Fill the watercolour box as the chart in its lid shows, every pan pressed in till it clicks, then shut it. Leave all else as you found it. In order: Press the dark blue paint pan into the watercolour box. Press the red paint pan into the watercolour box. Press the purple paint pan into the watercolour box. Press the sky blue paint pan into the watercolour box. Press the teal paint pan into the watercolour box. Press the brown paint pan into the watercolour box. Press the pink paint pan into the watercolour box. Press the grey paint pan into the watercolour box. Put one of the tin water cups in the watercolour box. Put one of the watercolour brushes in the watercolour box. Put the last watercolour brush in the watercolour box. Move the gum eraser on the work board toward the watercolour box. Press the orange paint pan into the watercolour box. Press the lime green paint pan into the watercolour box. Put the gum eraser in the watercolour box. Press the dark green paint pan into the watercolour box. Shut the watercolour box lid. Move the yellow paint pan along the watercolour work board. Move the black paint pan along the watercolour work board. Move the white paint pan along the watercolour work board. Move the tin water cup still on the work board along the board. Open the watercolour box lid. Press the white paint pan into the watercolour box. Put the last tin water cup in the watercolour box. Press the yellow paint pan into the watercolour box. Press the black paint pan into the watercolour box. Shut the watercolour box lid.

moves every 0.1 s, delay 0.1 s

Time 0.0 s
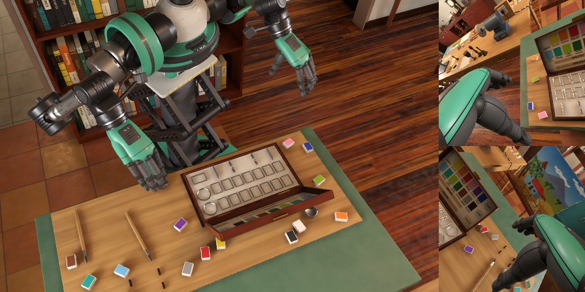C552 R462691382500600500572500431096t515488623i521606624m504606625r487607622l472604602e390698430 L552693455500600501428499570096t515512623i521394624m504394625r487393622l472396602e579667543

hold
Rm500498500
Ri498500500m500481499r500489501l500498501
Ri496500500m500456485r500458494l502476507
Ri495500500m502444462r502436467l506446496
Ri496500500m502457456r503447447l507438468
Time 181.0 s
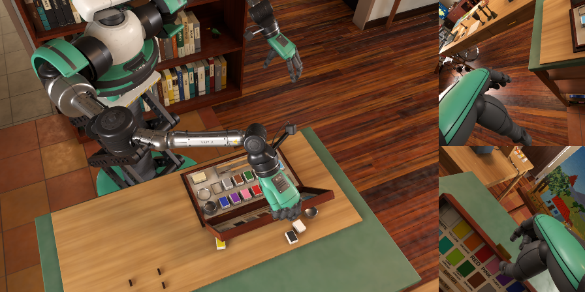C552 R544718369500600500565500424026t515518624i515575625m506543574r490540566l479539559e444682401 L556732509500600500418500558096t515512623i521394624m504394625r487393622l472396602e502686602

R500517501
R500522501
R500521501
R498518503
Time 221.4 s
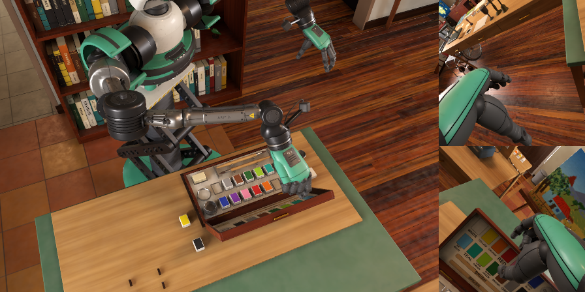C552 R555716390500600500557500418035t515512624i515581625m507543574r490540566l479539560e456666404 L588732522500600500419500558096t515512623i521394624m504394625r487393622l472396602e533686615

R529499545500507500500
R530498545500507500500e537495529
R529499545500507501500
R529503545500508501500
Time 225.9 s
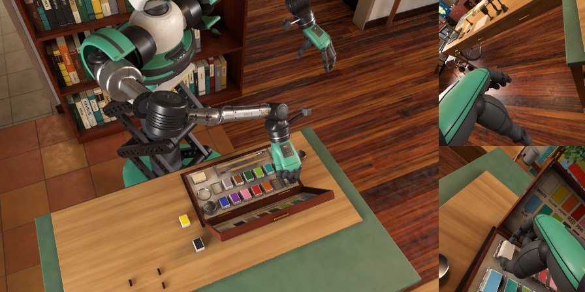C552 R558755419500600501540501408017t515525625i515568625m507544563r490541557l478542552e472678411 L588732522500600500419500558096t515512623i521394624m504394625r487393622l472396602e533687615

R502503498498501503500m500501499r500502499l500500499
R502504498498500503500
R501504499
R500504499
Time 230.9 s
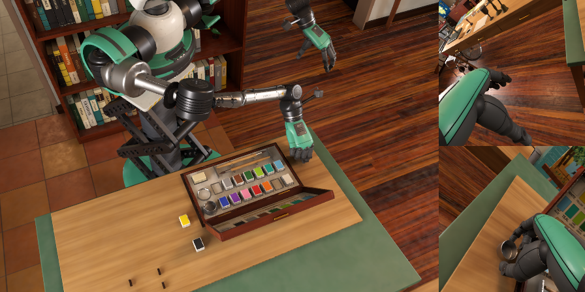C552 R571761443500600500539500408024t515519624i515573625m506544574r490540566l478539559e488684430 L588732522500600500419500558096t515512623i521394624m504394625r487393622l472396602e533686615

R500498500t500504500i500496500
R500490500t500504500i500496500
R499478500t500499500i500498500
R492466496500501500500t500504499i500495499m500500499e493479491
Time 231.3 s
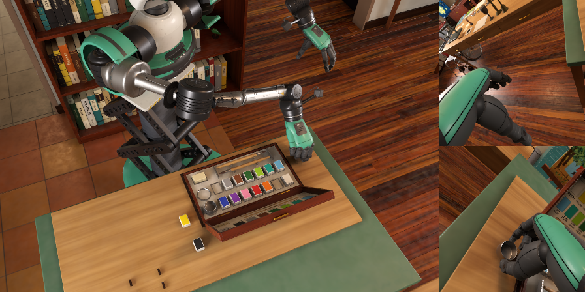C552 R571758443500600500539500408020t515522624i515570626m506543574r490540566l478539559e488682429 L588732522500600500419500558096t515512623i521394624m504394625r487393622l472396602e533686615

R483460492500503500500t501510498i501490498m500500497r500500497l501501498e486471485
R469470484500507500500t501515497i501487497l501501497
R456485478500510501500m500500497r500500497
R449496475500511501500t501515497i502486497m500500497r500500497l501501498
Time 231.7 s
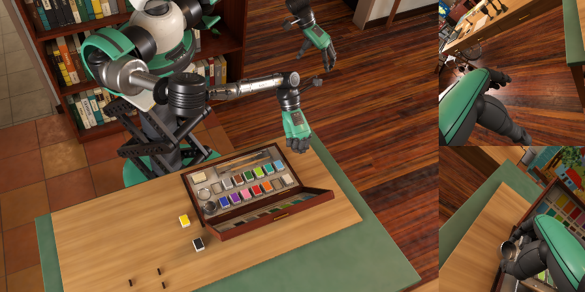C552 R562745439501600500533500406018t515523624i515568625m506544572r490540563l479540557e479673420 L588732522500600500419500558096t515512623i521394624m504394625r487393622l472396602e533687615

R448499474500510501500m500500497r500500497l501500498e466491469
R448500474501509501500i502486496m500500497l500500498e464492471
R448500475501509501500m500500497r500500497l500500498e463493474
R447501475500510501500e461496475
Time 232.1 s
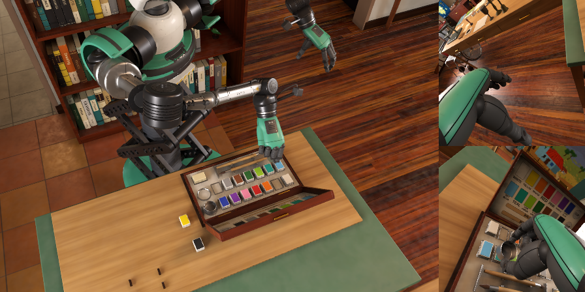C552 R541744428501600501520500402017t515523624i516568625m507544568r490540560l479540555e464670408 L588732522500600500419500558096t515512623i521394624m504394625r487393622l472396602e533687615

R447500474500510501500m500500497r500501497l500501498e459496479
R447501474501510501500e456500480
R447500474501509501500m500500497l500501498e452501482
R448501474500510501500e452503485
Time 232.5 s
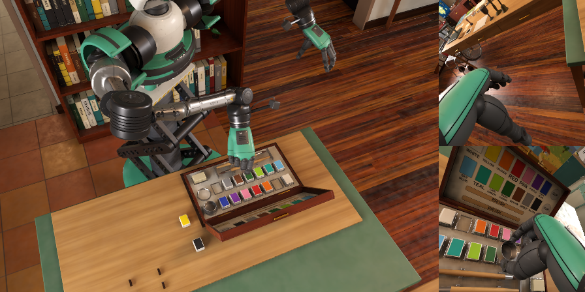C552 R519744418501600501506501400017t515523624i515568625m507544565r490541557l479541552e445669399 L588732522500600500419500558096t515512623i521394624m504394625r487393622l472396602e533687615

R448502475500510501500m500501498r499501499e450506488
R451509477500510501500e454511491
R456517479500509501500e461512495
R472522487500506501500r500502499l500501499e479513497
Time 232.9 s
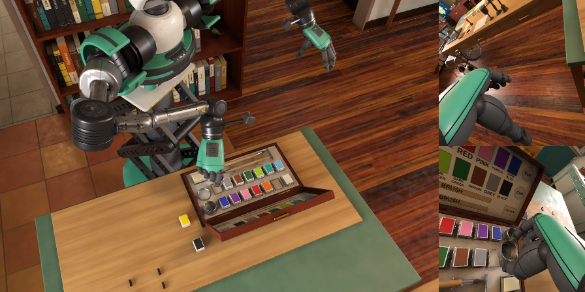C552 R498747407501600501492501400018t515523624i515568625m507545563r490542557l478541551e426673395 L587732522500600500419500558096t515512623i521394624m504394625r487393622l472396602e533686615

R487522494e493510498
R497514498500501501500
hold
hold
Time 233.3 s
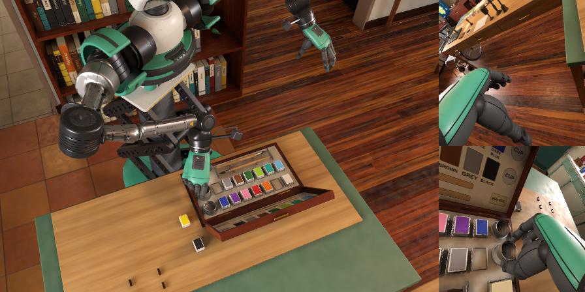C552 R493754405500600501488501401018t515523624i515568625m507545563r490543556l478542551e424675395 L588732522500600500419500558096t515512623i521394624m504394625r487393622l472396602e533687615

R499500500
hold
R498502501499500498500
R498503503499501496500e495507500
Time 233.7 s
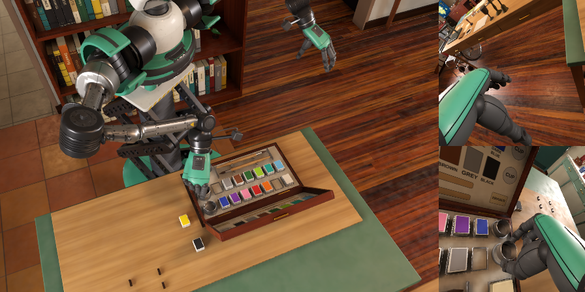C552 R493754405500600501488501401018t515523624i515568625m507545563r490543556l478542551e424676394 L588732522500600500419500558096t515512623i521394624m504394625r487393622l472396602e533687615

R498504502
R499504501500500498500e496509499
R499505500e499508500
R500504500e501505500
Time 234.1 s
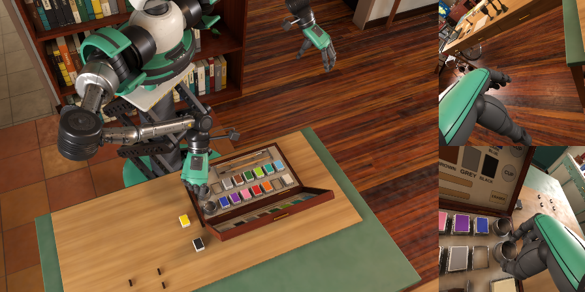C552 R492756405504600501488501401018t515523624i515568625m507545563r490543556l478542551e422679394 L587732522500600500419500558096t515512623i521394624m504394625r487393622l472396602e533687615

R500502500
R499503501
R500503500
R500504500
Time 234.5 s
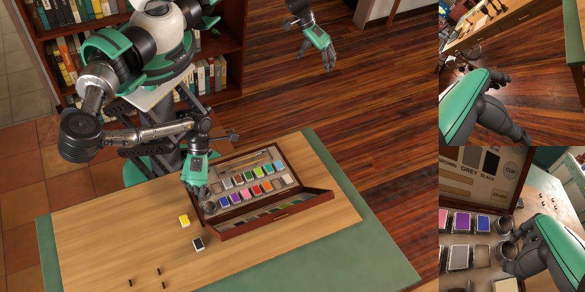C552 R492757405504600501488501401018t515523624i515568625m507545563r490543556l478542551e423680394 L588732522500600500419500558096t515512623i521394624m504394625r487393622l472396602e533687615

R500504500
R500499500
hold
R500500500
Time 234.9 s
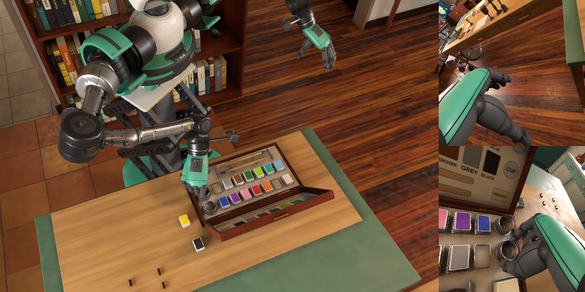C552 R492758405504600501488501401018t515523624i515568625m507545563r490543556l478542551e423680394 L588732522500600500419500558096t515512623i521394624m504394625r487393622l472396602e533687615

hold
hold
hold
Rt502509498i501492498
R499499500t500502500i500499500
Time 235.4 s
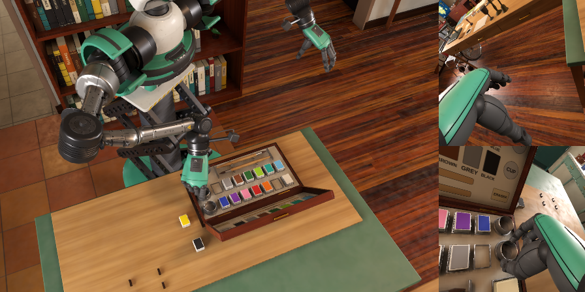C552 R492758405504600501488501401018t515523624i515568625m507545563r490543556l478542551e423680394 L588732522500600500419500558096t515512623i521394624m504394625r487393622l472396602e533687615

R499498500t500499500i500501500
Rt500498500i500501500
R500498500t500498500i500501500
R500497500t500498500i500502500
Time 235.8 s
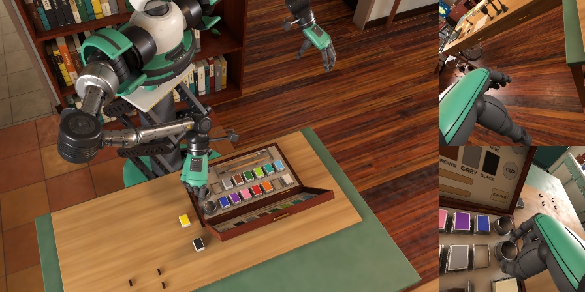C552 R492757405504600501488501401021t515521624i515570625m507545563r490543556l478542551e422680394 L588732522500600500419500558096t515512623i521394624m504394625r487393622l472396602e533687615

R500491500t500493500i500508500m500499503r500498502l500499502
R500484499t500491500i500511500m500499507r500499503l500499503
R501477491500497501500m500498507r500498507l501498506
R502476480500493501500m500499507r500500505l501499503
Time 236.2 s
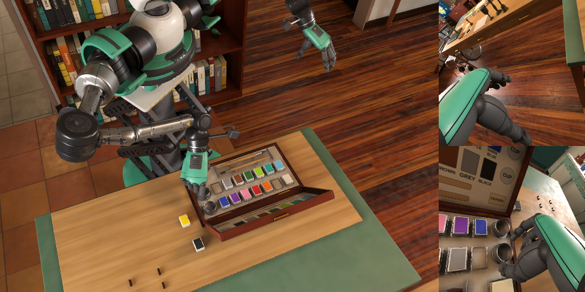C552 R492751404504600501489501401033t515513624i515580625m507543569r490542559l478541554e419678394 L588732522500600500419500558096t515512623i521394624m504394625r487393622l472396602e533687615

R504483467500488501500m500500505r500499503l500499502
R503493460499485501500r500500502l501498503
R496499461499483501500m500501502r500500502
R488500468499483501500r500500502
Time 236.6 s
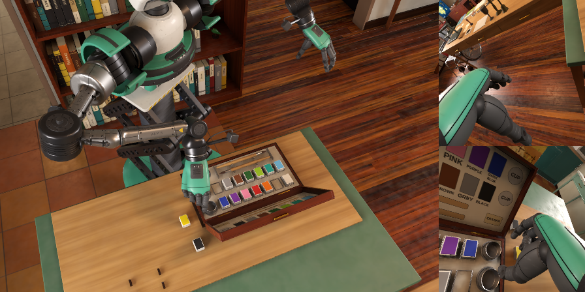C552 R493747389502600501509501400036t515512624i515581625m507543573r490541563l479538558e407681396 L588732522500600500419500558096t515512623i521394624m504394625r487393622l472396602e533687615

R478500481499483501500r500500502l500500501
R472502492499484501500l500501501
R471508498499486501500r500499501
R475515501500488501500r500499501
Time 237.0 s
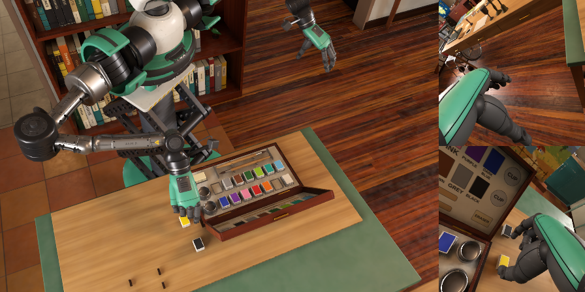C552 R483748384500600500532500405036t515511624i515581625m507544574r490541565l479539559e389689403 L587732522500600500419500558096t515512623i521394624m504394625r487393622l472396602e533687615

R484519501500492501500
R493518501
R498511500
hold
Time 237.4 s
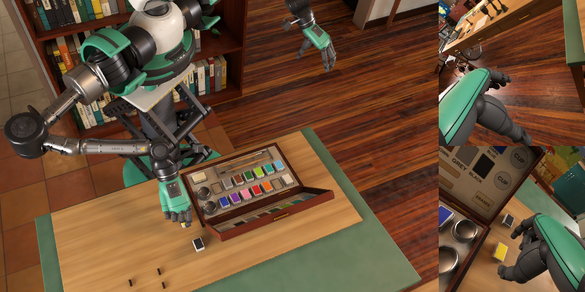C552 R479755384500600500539500408036t515511624i515581625m507544574r490540566l479539559e384692406 L588732522500600500419500558096t515512623i521394624m504394625r487393622l472396602e533687615

hold
R500500500
R500501500t500503500i500497500
R501505500500499500500t500505500i500495500
R501509499500498499500i500495500
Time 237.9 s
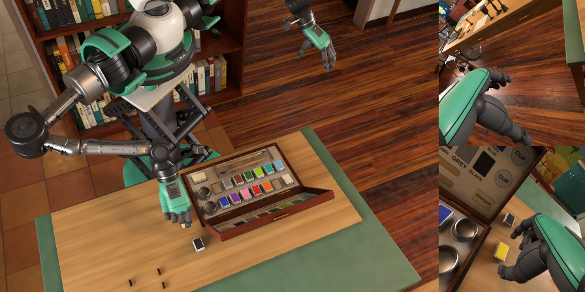C552 R479756384500600500539500408033t515514624i515579625m507544574r490540566l479539559e384692406 L588732522500600500419500558096t515512623i521394624m504394625r487393622l472396602e533687615

R501512499500498499500t500504500i500495500
R500512500t500504500i500495500
R501509500500499500500t500504500i500495500
R500506500t500504500i500495500
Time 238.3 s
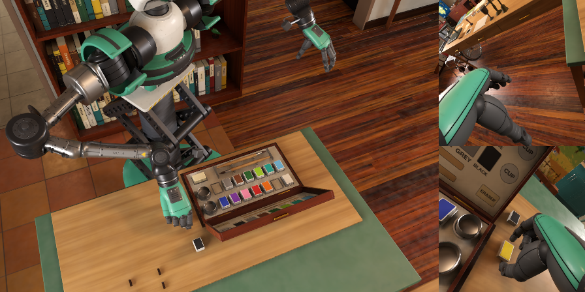C552 R479760384500600500541500409025t515518624i515573625m507544574r490540566l479539559e385692405 L588732522500600500419500558096t515512623i521394624m504394625r487393622l472396602e533687615

R500503500t500504500i500496500
Rt500504500i500496500
Rt500504500i500495500
R500498500t500505500
R500489500t500503499i500497499
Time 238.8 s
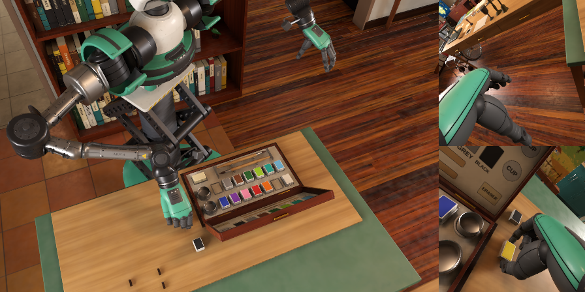C552 R479761384500600500541500409019t515522625i515569626m507544574r490540566l479539559e385692405 L588732522500600500419500558096t515512623i521394624m504394625r487393622l472396602e533687615

R501478501t501509498i501492498m500500498r500500498l500500498
R509466504t501514496i502487496m500500497r500500497
R519461508i502487497l501500497
R534470514t501514497i502486496m500500497r500500497
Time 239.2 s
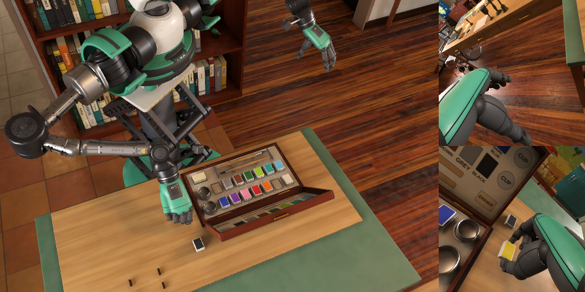C552 R481751385501600500541500409017t515524624i515568625m507544572r490540564l479539558e387690404 L587732522500600500419500558096t515512623i521394624m504394625r487393622l472396602e533687615

R546486520500501500500m500500497r500500497l501501497e552481475 Le500499500
R553496523m500500497
R554500524m500500497r500500497l500500498
R554499524m500500497l500500498
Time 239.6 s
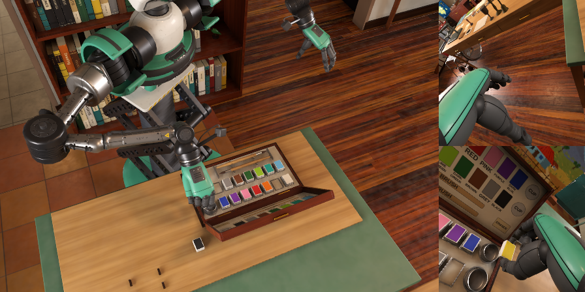C552 R501745393500600500540500409017t515524624i515568625m507544568r490540561l479540555e411683395 L588732522500600500419500558096t515512623i521394624m504394625r487393622l472396602e533687615

R553499524m500500497r500501497l500500498
R553499524e563489502
R553499524500501500500m500500497l500501498
R553499524m500501498r499501498
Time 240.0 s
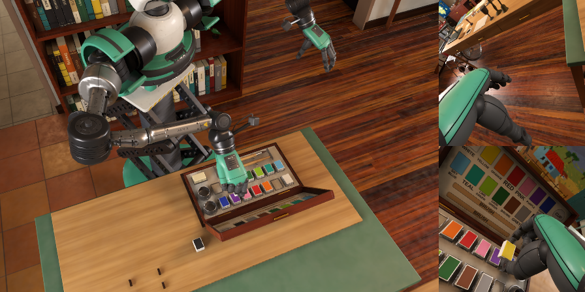C552 R523745403500600500540500408017t515524624i515568625m507544565r490541558l479540553e438679395 L588732522500600500418500558096t515512623i521394624m504394625r487393622l472396602e533686615

R552502524
R549509522500500499500e551503519
R543518519r500502499l500501500
R528523512
